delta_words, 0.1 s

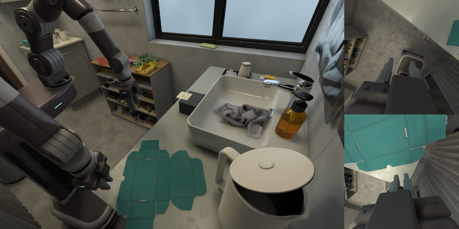R -251 490 256, 8 99 11, -4 11 -99, 14. L -222 466 646, 5 100 4, -15 5 -99, 45. Base. Camera 559, -5 64 76, 100 7 0

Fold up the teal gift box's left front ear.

R right 44 down 4 near 8 tipaway 1 ccw 3 tipright 2 close 14 L right 6 down 8 near 65 ccw 3 tipright 1 close 12 B500500500
